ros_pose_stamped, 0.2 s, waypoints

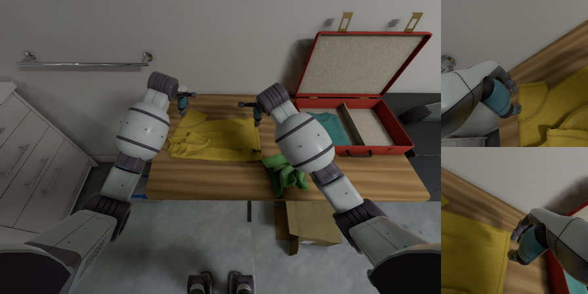R 691 -167 89, -1 0 -100, 99 -17 -1, 28, tips 21 34 153, 30 82 155, 6 82 155. L 753 175 91, -1 0 -100, -100 0 1, 31, tips 21 -33 153, 30 -84 155, 6 -84 155. Base. Head 0 56. Camera 111 0 727, 56 0 -83, 0 -100 0
right_pose: {position: {x: 0.6914, y: -0.1670, z: 0.0891}, orientation: {x: -0.765, y: -0.644, z: 0.004, w: 0.001}}
right_gripper: {position: 0.0279}
right_thumb: {thumb_x: 0.0212, thumb_y: 0.0338, thumb_z: 0.1532}
right_index: {index_x: 0.0298, index_y: 0.0818, index_z: 0.1548}
right_middle: {middle_x: 0.0060, middle_y: 0.0825, middle_z: 0.1547}
left_pose: {position: {x: 0.7525, y: 0.1753, z: 0.0911}, orientation: {x: 0.707, y: -0.707, z: -0.004, w: 0.001}}
left_gripper: {position: 0.0308}
left_thumb: {thumb_x: 0.0212, thumb_y: -0.0326, thumb_z: 0.1533}
left_index: {index_x: 0.0299, index_y: -0.0836, index_z: 0.1545}
left_middle: {middle_x: 0.0060, middle_y: -0.0839, middle_z: 0.1545}
base: {forward: 0.0000, left: 0.0000, turn_left: 0.000}
head: {pan: 0.001, tilt: 0.980}

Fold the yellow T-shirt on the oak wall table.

right_pose: {position: {x: 0.7009, y: -0.1660, z: 0.0880}, orientation: {x: -0.760, y: -0.650, z: 0.004, w: 0.001}}
right_gripper: {position: 0.0310}
right_thumb: {thumb_x: 0.0213, thumb_y: 0.0318, thumb_z: 0.1532}
right_index: {index_x: 0.0298, index_y: 0.0838, index_z: 0.1548}
right_middle: {middle_x: 0.0059, middle_y: 0.0830, middle_z: 0.1543}
left_pose: {position: {x: 0.7591, y: 0.1723, z: 0.0900}, orientation: {x: 0.717, y: -0.697, z: -0.004, w: 0.001}}
left_gripper: {position: 0.0311}
left_thumb: {thumb_x: 0.0213, thumb_y: -0.0321, thumb_z: 0.1534}
left_index: {index_x: 0.0300, index_y: -0.0826, index_z: 0.1540}
left_middle: {middle_x: 0.0060, middle_y: -0.0838, middle_z: 0.1546}
base: {forward: 0.0000, left: -0.0002, turn_left: 0.000}
